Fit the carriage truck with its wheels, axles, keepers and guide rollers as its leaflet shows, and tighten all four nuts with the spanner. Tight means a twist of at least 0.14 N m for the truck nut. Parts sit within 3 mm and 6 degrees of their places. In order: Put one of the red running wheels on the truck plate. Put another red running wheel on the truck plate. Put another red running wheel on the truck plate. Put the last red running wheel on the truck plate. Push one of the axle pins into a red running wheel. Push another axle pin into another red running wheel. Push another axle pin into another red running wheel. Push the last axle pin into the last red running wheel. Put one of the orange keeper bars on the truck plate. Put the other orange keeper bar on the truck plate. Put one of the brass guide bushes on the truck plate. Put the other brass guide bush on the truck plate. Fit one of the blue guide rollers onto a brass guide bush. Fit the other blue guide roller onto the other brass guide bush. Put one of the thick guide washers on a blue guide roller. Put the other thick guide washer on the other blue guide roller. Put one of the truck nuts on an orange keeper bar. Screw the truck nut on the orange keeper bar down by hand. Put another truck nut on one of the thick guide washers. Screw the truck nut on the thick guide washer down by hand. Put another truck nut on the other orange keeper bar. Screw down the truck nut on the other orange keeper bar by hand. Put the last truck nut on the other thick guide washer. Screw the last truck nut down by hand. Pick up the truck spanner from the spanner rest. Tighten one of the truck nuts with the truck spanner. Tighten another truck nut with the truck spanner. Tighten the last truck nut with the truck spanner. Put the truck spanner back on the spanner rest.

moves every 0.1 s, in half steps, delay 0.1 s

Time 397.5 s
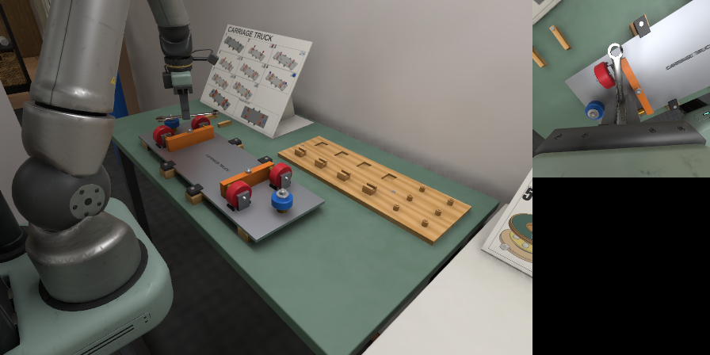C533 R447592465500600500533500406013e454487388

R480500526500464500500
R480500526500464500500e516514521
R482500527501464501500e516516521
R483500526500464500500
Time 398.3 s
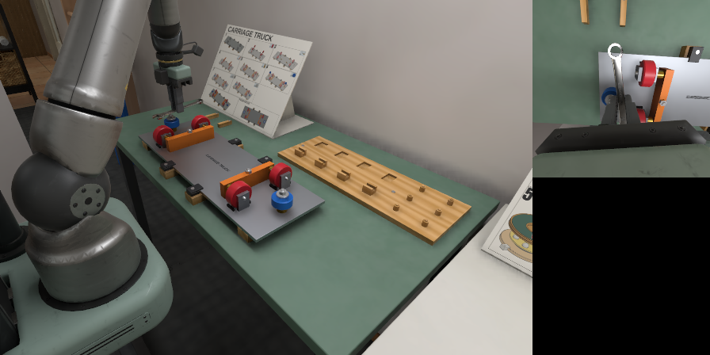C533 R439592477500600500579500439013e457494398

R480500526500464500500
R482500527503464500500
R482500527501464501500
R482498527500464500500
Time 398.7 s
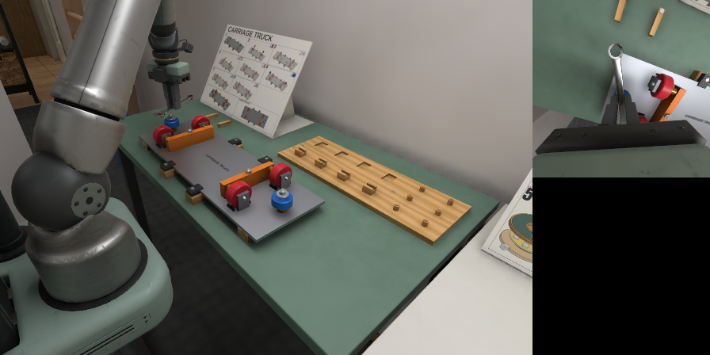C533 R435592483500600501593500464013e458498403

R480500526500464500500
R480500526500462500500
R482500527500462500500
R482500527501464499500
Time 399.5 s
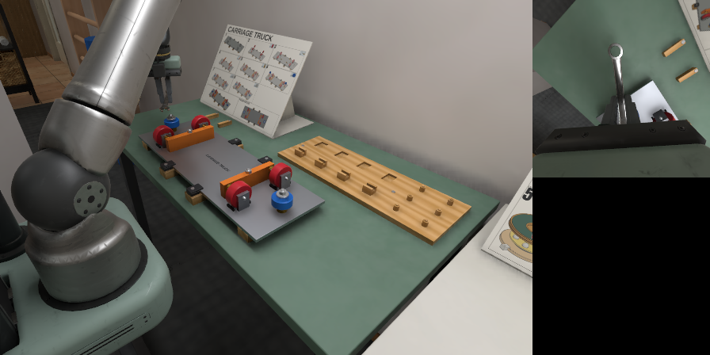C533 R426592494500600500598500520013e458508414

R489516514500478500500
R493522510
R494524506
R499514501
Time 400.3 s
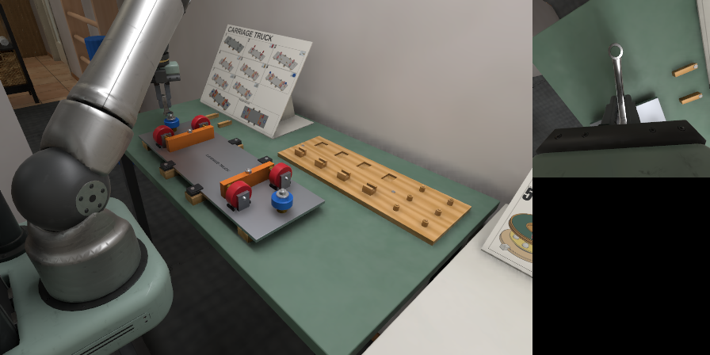C533 R424598497500600500594500533013e457512417

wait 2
R503500494
R506500489500502500500
R508500489
R508500489
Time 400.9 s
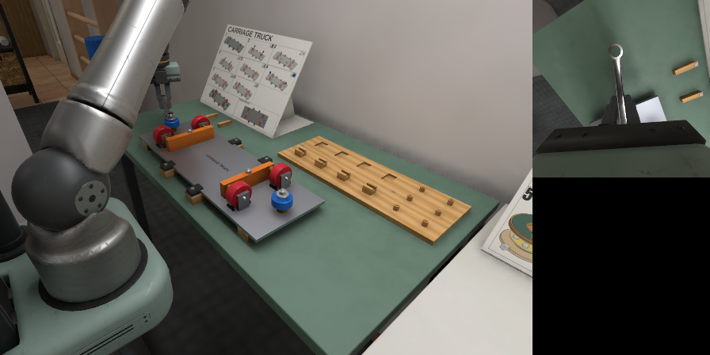C533 R425598496500600500595500532013e458511416

hold
hold
hold
R504500493
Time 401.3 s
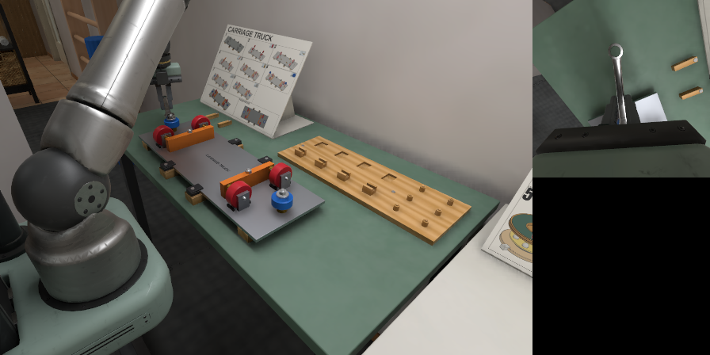C533 R426598495500600500595500533013e459510415

R507500487
R508500491500506500500
R508500500500512500500
R513500504500522500500
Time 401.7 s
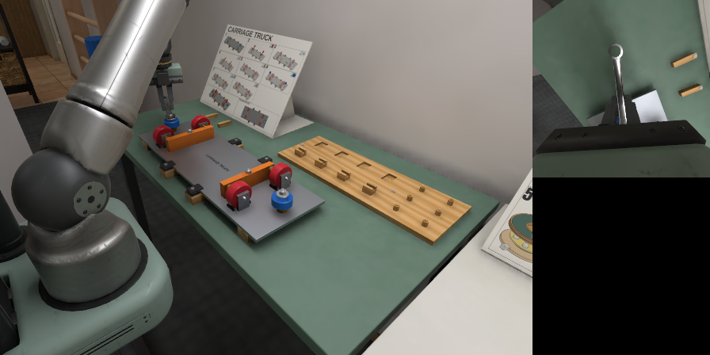C533 R428598493500600500595500530013e460509414

R518498504500532500500
R520498503500536500500
R520498503500536500500
R521500501500536500500
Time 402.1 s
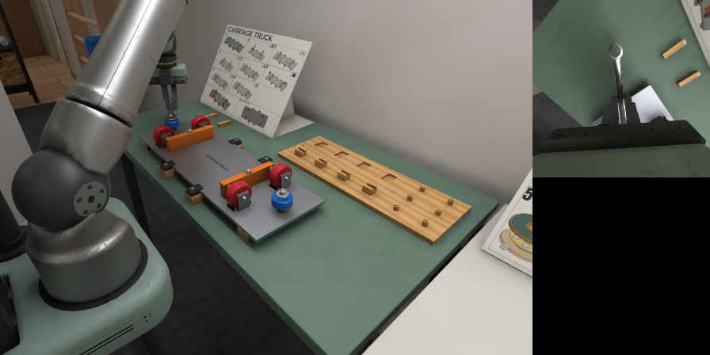C533 R432598494500600500600500507013e459508413

R521500498500536500500
R523500497499538499500e504496496
R521500496499536499500
R518500496500530500500
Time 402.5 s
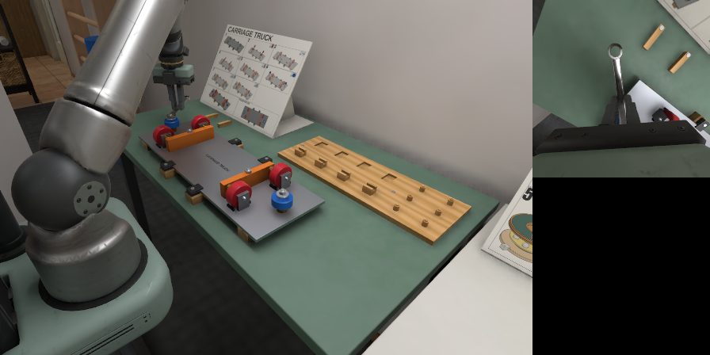C533 R436598494500600500598500480013e460507412

R513500496500522500500
R508500497499512499500
hold
hold
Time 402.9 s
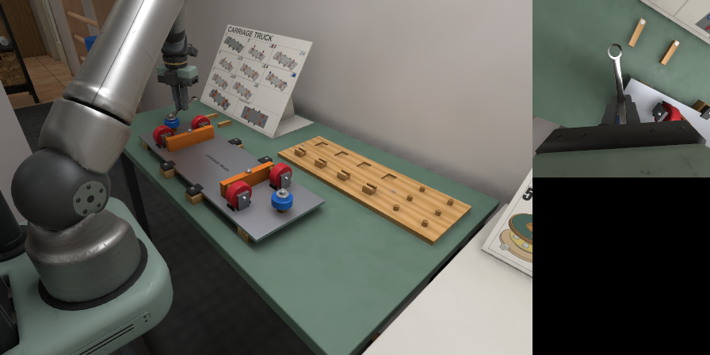C533 R438598494500600500595500468013e460506412

hold
hold
R501498499500502500500
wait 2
R497498503500494500500
R493498510500488500500
R493498521500490500500
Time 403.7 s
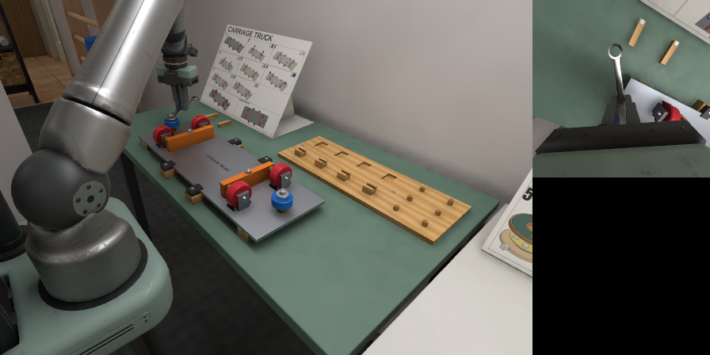C533 R438598494500600500596500470013e460507412

R497496525
R502484518
R504474510500498500500
R510480504500490500500
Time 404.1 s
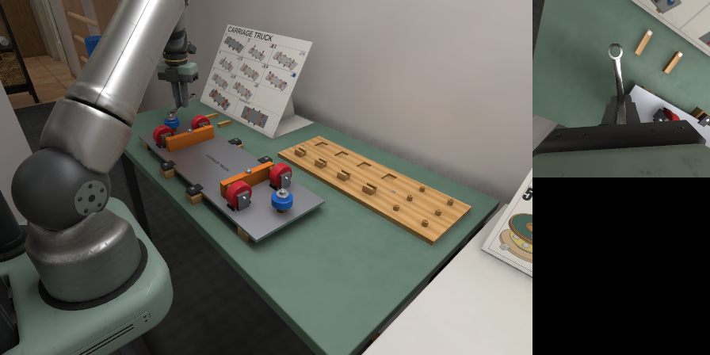C533 R438595498500600500596500473013e459509415

R516492504500480500500
R520500505500470500500
R523506505500464500500
R526510508500462500500
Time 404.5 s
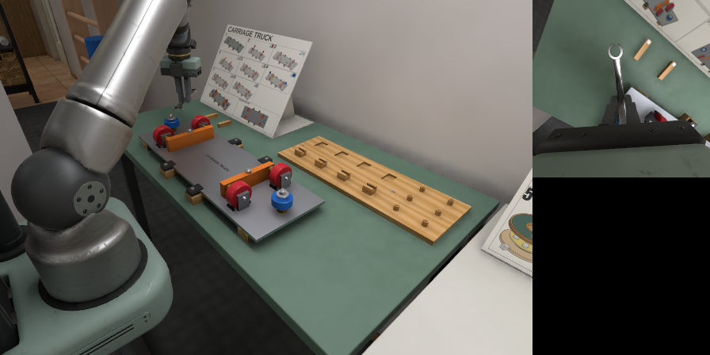C533 R441594499500600500600500491013e462511415

R526512508501462499500
R527512507501462499500
R527512507500462500500
R528512508500464500500e524524504
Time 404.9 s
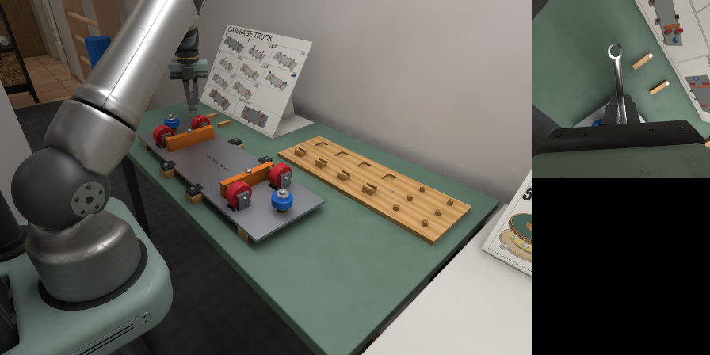C533 R447596501500600500598500521013e466514416

R527512507500464500500
R527512507500462500500
R527512507500462500500
R527512507500464500500
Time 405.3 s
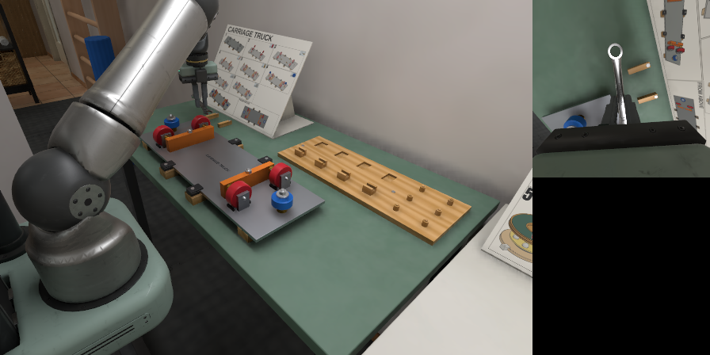C533 R453599503500600500587500548013e470519417

R527512507500464500500
R524514507500462500500
R521516507501464499500
R517520505501474499500
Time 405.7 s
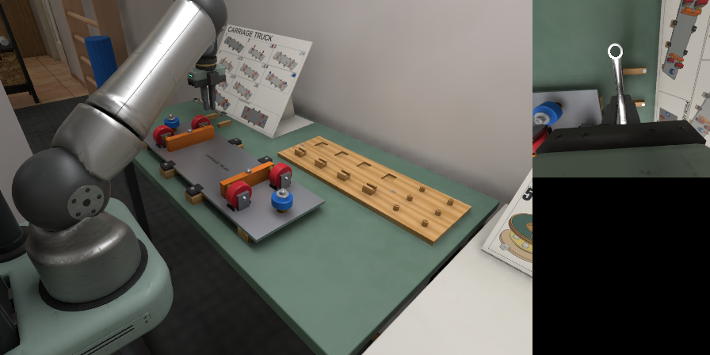C533 R459602504500600500570500571013e474523418

R513524504500486500500
R509528503500494500500
R504530501
R500528500
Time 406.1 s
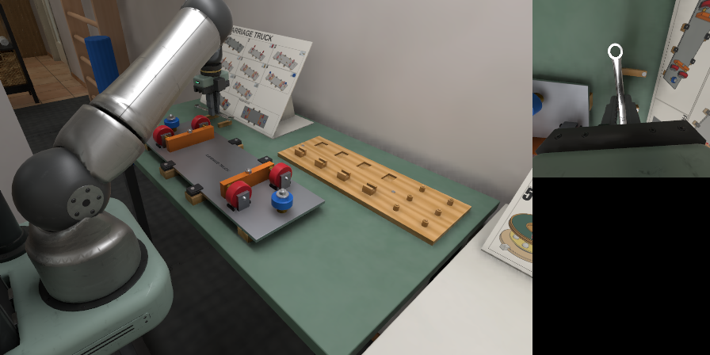C533 R461608505500600500562500578013e475526419

R500524500
R501514499
hold
R500500500
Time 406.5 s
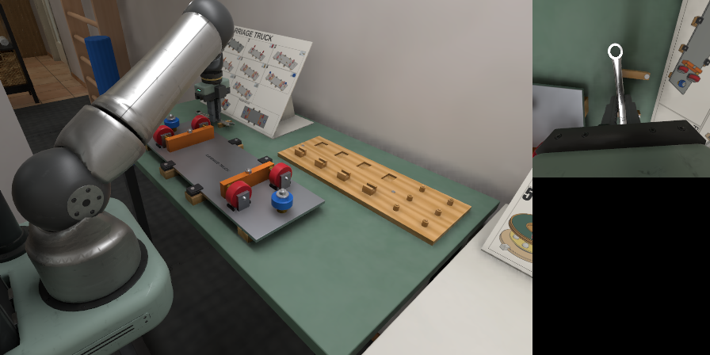C533 R461612505500600500562500578013e475528419

hold
R500500500500500500510
R500500500500500500509
hold
hold
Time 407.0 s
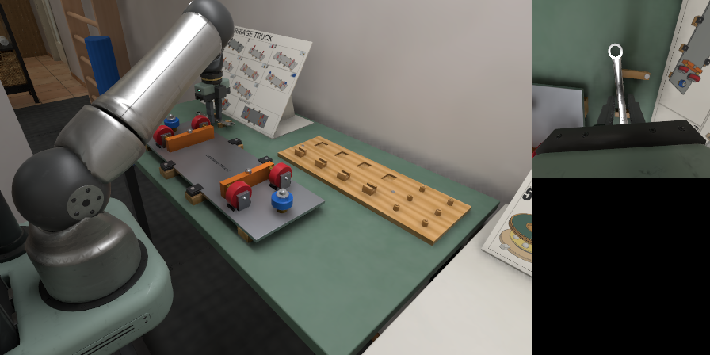C533 R461612505500600500562500578022e475528419

R500498500
R500488500
R500476500
R500462500
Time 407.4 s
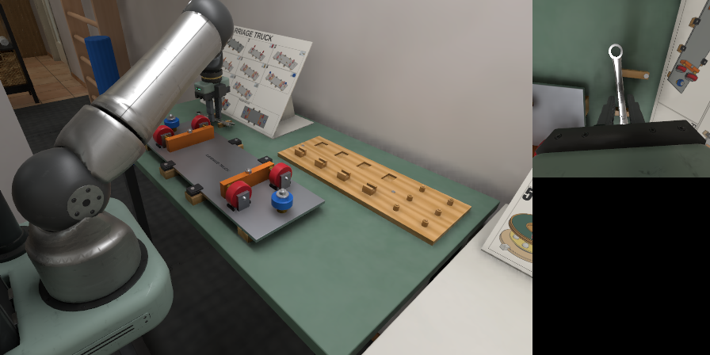C533 R461610505500600500562500578022e475526419

R499450499500500500540e501484490
R499434493500500500540
R500424483499500501540
R493420468499500501540
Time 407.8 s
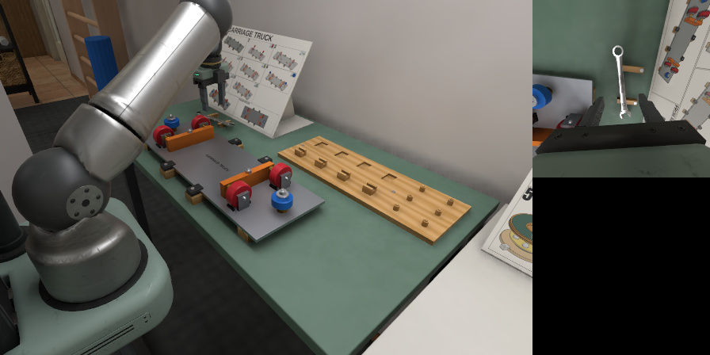C533 R461596503500600500562500578064e475520415

R490422451500500500540
R490424442500500500515
R491432444
R491452458
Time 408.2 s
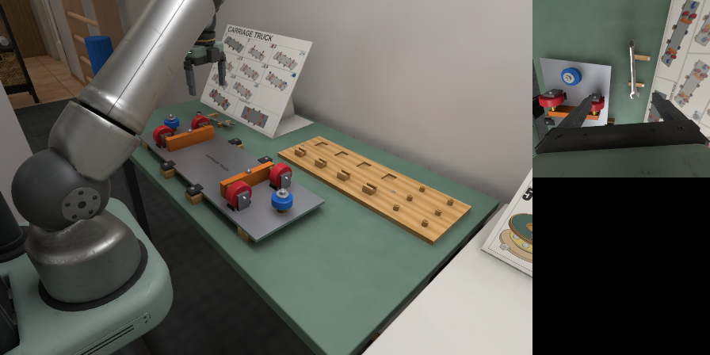C533 R459579492500600501562499578110e475506403

R494470472
R497486486
hold
hold
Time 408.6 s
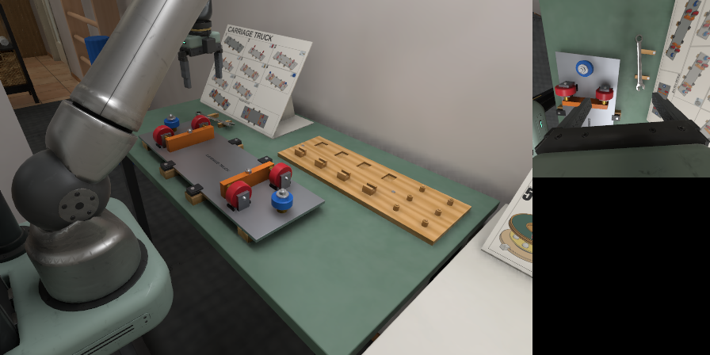C533 R458575488500600500562500578110e474503399

hold
hold
hold
hold
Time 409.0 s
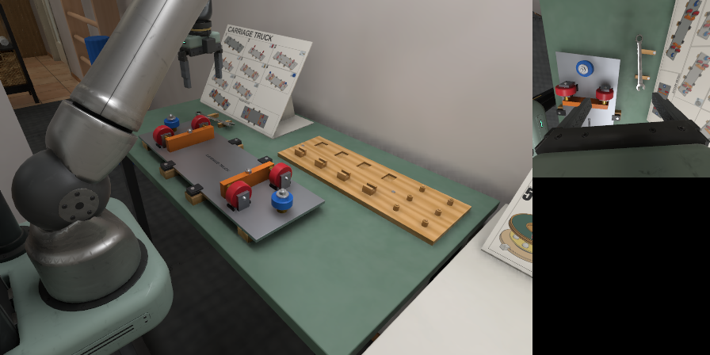C533 R458575488500600500562500578110e474503400

hold
hold
hold
hold
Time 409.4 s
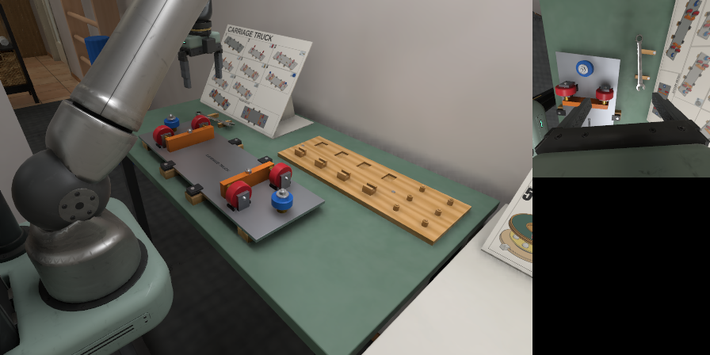C533 R458575488500600500562500578110e474503400

done
